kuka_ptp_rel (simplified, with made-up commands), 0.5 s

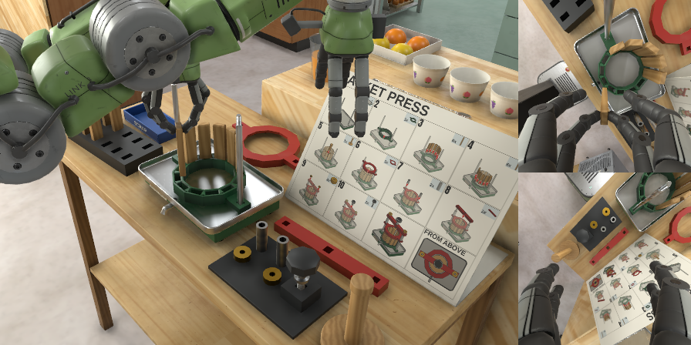R joints 15 20 83 12 114 155 48, 569 -330 344, 0 0 -100, 64 77 1, 126, tips 18 -74 147, 18 74 147, -18 74 147, -18 -74 147. L joints -30 1 59 58 75 -165 -106, 475 -27 218, -1 1 -100, 86 -52 -1, 53, tips 18 34 147, 18 -34 147, -18 -11 148, -18 11 148. Torso joints 754. Base. Camera -6 -782 728, 55 60 -58, 74 -67 1

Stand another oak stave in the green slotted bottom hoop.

R: PTP_REL {A1 -0.03, A2 -0.59, A3 0.90, A4 -0.12, A5 -0.21, A6 0.23, A7 -0.18}
L: PTP_REL {A1 0.99, A2 37.80, A3 -44.64, A4 -0.29, A5 -17.32, A6 20.09, A7 -45.26}
L: GRIP(53.1)
